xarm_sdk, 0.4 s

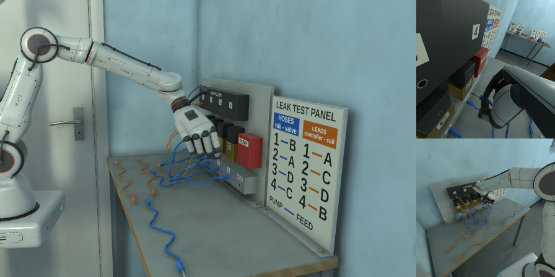R 708 16 118, 33 10 -94, 29 -96 0, 0, tips 25 53 155, 27 78 157, 9 63 95, -14 59 84, -31 57 77. Base. Camera 545 -1131 436, 12 97 -21, 99 -12 2
arm.set_servo_cartesian([708.2, 16.3, 117.9, 179.9, -19.8, 16.7])
arm.set_gripper_position(0)
arm.move_thumb(25.0, 53.3, 154.9)
arm.move_index(27.2, 78.4, 156.9)
arm.move_middle(8.8, 62.6, 95.0)
arm.move_ring(-14.2, 59.2, 84.2)
arm.move_little(-30.7, 57.4, 76.6)
base.move(0.0, 0.0, 0.0)

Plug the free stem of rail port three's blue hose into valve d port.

arm.set_servo_cartesian([709.9, 15.3, 114.5, 180.0, -20.2, 16.3])
arm.move_thumb(26.7, 67.7, 147.5)
arm.move_index(28.4, 65.4, 149.3)
arm.move_middle(8.9, 63.8, 90.4)
arm.move_ring(-14.2, 60.2, 81.5)
arm.move_little(-29.8, 58.4, 73.9)
base.move(0.1, 0.0, 0.0)
